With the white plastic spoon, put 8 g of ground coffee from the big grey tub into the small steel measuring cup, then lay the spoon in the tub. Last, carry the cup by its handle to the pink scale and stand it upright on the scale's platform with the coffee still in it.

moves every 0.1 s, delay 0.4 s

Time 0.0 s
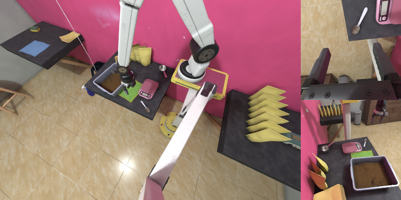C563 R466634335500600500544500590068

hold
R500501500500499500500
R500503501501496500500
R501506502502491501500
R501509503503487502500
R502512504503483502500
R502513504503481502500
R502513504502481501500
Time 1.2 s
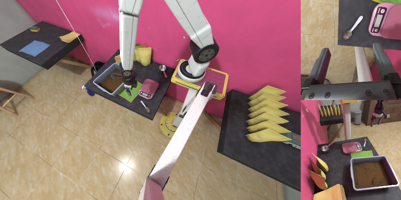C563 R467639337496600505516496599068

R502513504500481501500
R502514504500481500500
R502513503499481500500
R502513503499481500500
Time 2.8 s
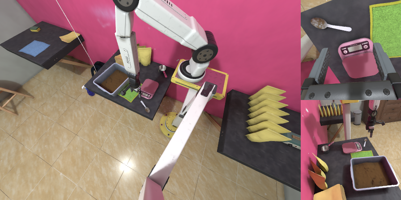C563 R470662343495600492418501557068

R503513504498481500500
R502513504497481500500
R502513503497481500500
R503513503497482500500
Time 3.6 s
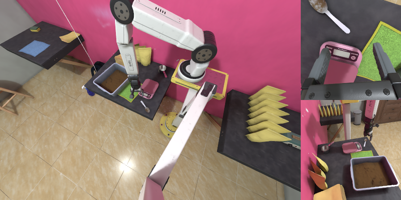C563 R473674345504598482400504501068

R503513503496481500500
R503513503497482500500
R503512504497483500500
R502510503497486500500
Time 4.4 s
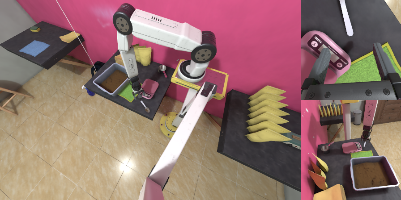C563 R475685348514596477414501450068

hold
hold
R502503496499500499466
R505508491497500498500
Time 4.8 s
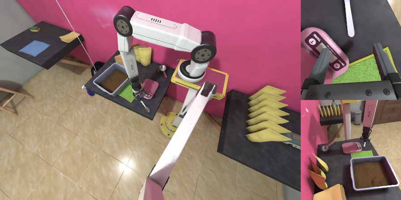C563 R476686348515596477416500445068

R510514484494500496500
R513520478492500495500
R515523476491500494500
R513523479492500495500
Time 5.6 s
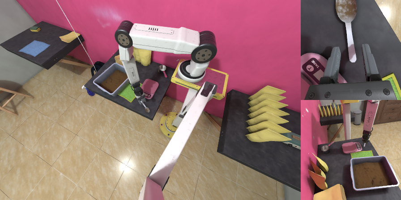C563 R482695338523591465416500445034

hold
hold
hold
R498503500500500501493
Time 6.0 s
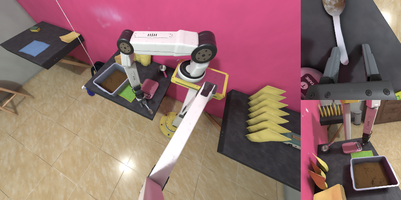C563 R483701336525589462416500445035

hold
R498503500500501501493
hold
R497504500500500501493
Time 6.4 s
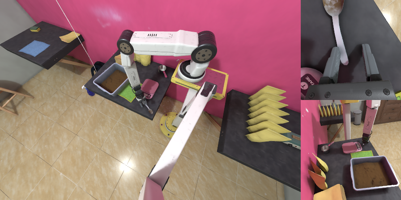C563 R484701336525589462416500445035

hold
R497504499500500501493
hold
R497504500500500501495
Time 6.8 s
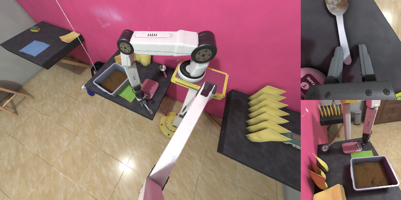C563 R484701336525589462416501446019

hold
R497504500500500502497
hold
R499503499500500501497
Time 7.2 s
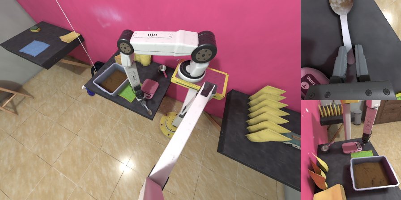C563 R484701336526589462416501445009

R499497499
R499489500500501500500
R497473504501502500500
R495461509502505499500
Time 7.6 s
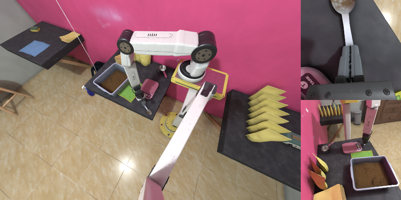C563 R483700336525589462416500445000

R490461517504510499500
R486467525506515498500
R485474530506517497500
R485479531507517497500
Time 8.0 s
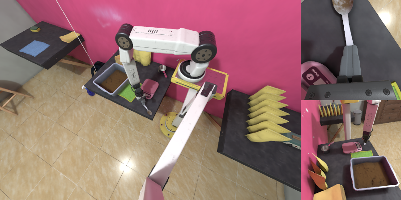C563 R482693337524589463415501447000

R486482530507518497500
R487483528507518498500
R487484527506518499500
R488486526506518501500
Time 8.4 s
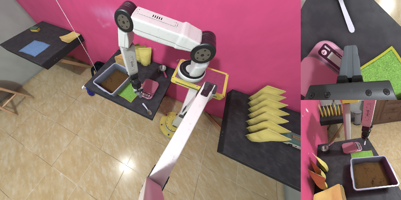C563 R477680348519592465406507467000

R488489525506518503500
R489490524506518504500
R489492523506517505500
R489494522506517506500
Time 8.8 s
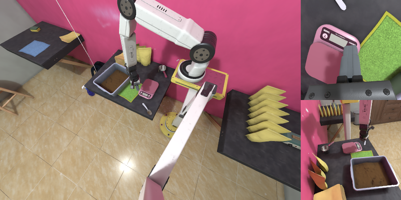C563 R471673360512594470401511494000

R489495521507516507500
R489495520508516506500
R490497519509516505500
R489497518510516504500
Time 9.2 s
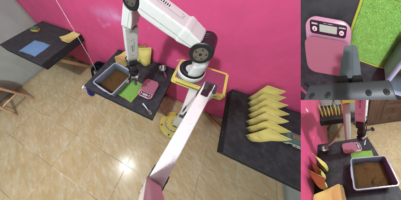C563 R466668371497597478403503523000

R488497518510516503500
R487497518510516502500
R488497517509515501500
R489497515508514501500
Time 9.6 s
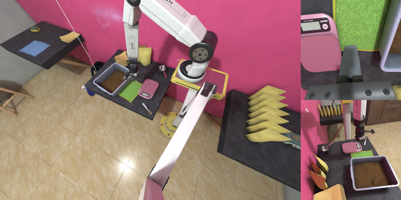C563 R462667378487599490410492543000

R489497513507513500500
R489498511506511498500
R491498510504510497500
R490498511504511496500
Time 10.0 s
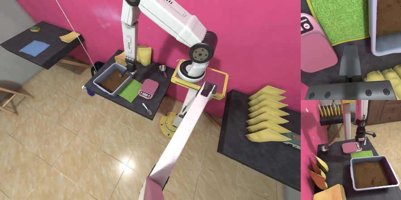C563 R457666386484598507422483560000

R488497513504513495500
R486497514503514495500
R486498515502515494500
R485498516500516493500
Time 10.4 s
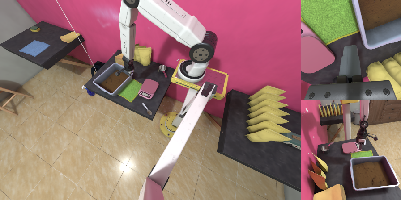C563 R453665390487598517431479570000

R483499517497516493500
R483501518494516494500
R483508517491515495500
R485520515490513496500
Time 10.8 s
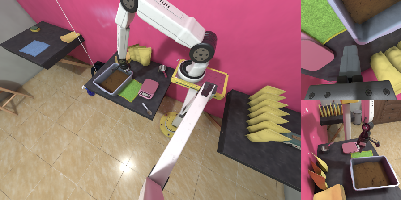C563 R447664396500597522446481582000

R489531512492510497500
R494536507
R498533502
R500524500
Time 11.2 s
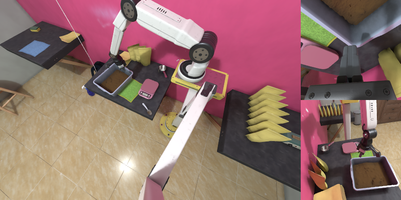C563 R440666403513599511464494593000

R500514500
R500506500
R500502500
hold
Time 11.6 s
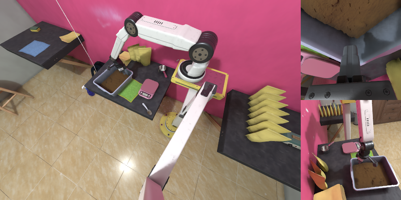C563 R438680406515599505470500595000

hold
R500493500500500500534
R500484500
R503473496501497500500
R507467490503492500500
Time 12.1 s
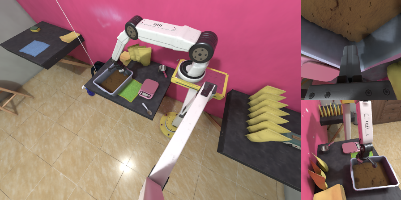C563 R438682406515599505470500595000

R511475484504487501500
R514489479505483501500
R516500476505481502500
R516505476504481503500
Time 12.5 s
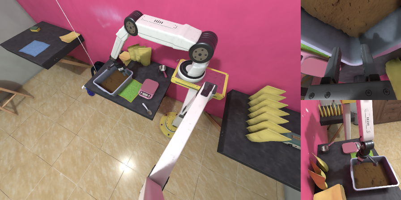C563 R438676405515599506469499595034

R516507476502481503500
R515507475500480503500
R515507474498480503500
R515507474497481502500
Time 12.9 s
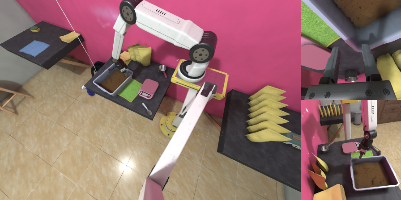C563 R444670397510598516448492585034

R515507474496481502500
R515507474495481502500
R515507474494482501500
R515507474493482501500
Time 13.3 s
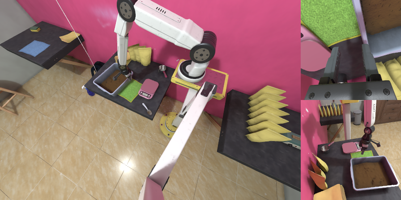C563 R450673386500598518426488567034

R515508474492482501500
R516508474492482500500
R516507474492482499500
R515506475492482499500
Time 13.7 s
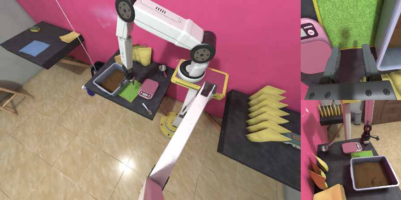C563 R457675375494599510411490545034

R515506475491483498500
R516506474491483498500
R517507474491483498500
R517507474491482498500
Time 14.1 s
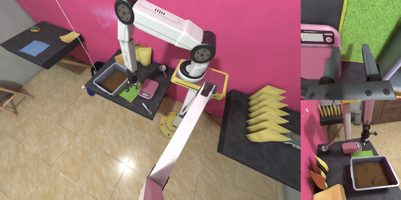C563 R463679364493600497402493521034

R517506474491482497500
R518506474491483497500
R518506474491483497500
R519506474491482496500
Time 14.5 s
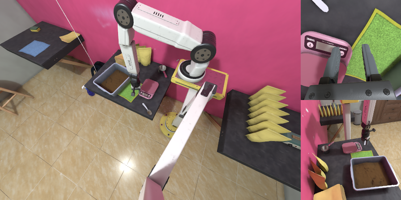C563 R470681354498599483400497496034

R520508475491483495500
R520512476492483495500
R518523480493486496500
R514532485494489497500
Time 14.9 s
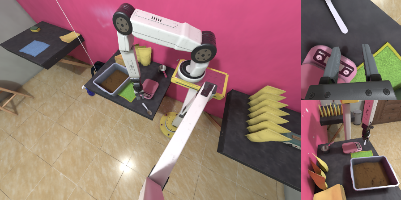C563 R477684342508595471404499471034

R508531492
R503525497499498500500
R500516500
R500509500
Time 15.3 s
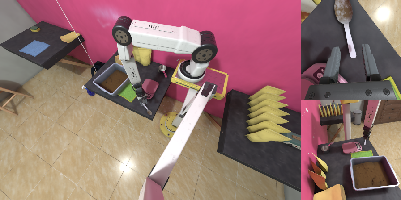C563 R485690333522591464414500449034

R499503500500500500500
hold
R500500500
hold
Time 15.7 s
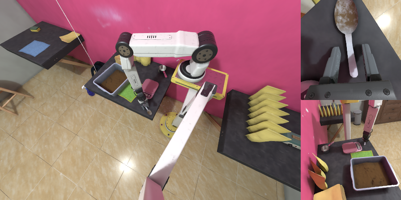C563 R488701330525589462417500444034

hold
R500500501500500500493
hold
R500500500500500500493
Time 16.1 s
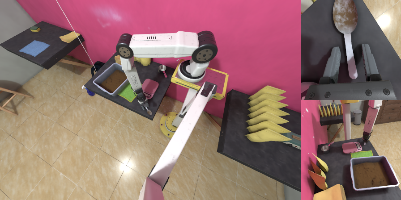C563 R487701330525589462417500444034

hold
R500500500500500500493
hold
R500500500500500500494
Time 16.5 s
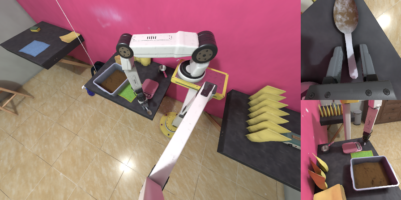C563 R487702331525589462417500444027

hold
R500500500500500500496
hold
R500497500
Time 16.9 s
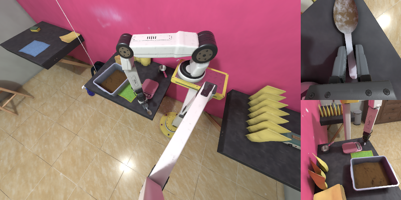C563 R487702331525589462417500444015

R499491500500500500504
R498480502501501500500
R496467505501503499500
R492460512502507499500
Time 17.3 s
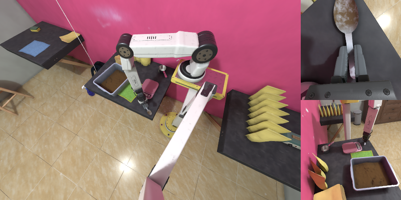C563 R487702331525589462417500444010

R487463521505512498500
R484470529506515497500
R483477532507517497500
R484481532507518498500
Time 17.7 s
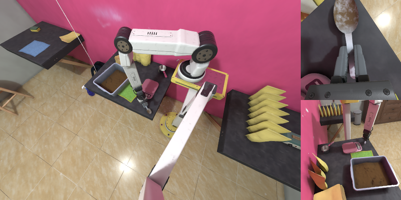C563 R487693332525589463416501445010

R485483531507518498500
R486484530507518498500
R486485529507518499500
R487486528506518501500
